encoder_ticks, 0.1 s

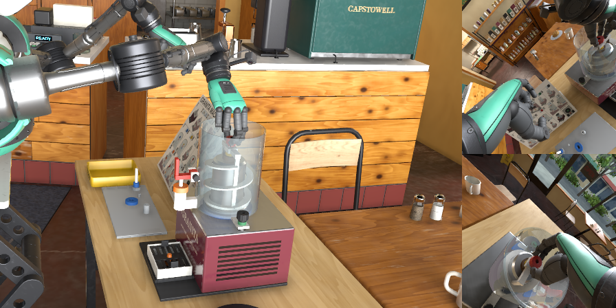R joints 104 -2 -102 54 -102 112 -50, 559 -36 343, 1 0 -100, 17 -99 1, 22, tips 15 27 124, 24 64 125, 6 63 125, -10 40 66, -21 40 59. L joints 56 54 -24 116 63 -98 28, 477 246 421, 0 0 -100, -98 18 0, 29, tips 16 -16 107, 16 -78 108, 6 -44 74, -10 -40 66, -22 -39 60. Torso joints 334. Base. Camera 117 -1238 790, 32 88 -36, 95 -32 8
3230,2026,884,2658,892,3321,1475,22,15,27,124,24,64,125,6,63,125,-10,40,66,-21,40,59,2684,2662,1773,3369,2762,932,2369,29,16,-16,107,16,-78,108,6,-44,74,-10,-40,66,-22,-39,60,334,0,0,2048

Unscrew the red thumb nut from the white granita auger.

3244,2072,880,2750,874,3280,1426,22,15,26,124,24,66,125,6,61,125,-10,40,66,-22,40,59,2686,2661,1773,3370,2761,931,2371,30,16,-16,107,16,-78,108,6,-43,74,-10,-40,67,-21,-39,60,334,0,0,2048
